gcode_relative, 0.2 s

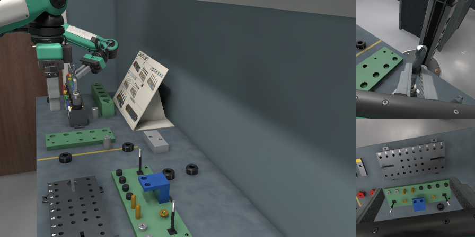R 461 -425 333, 0 0 -100, 0 100 0, 110. L 581 198 213, -78 -43 -44, -48 88 -1, 13. Base. Camera 436 -1146 568, 39 84 -38, 91 -40 6

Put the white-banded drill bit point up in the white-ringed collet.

T2 G91 G1 X-0.1 Y0.0 Z-3.5 A0.0 B0.0 C0.0 S0.0
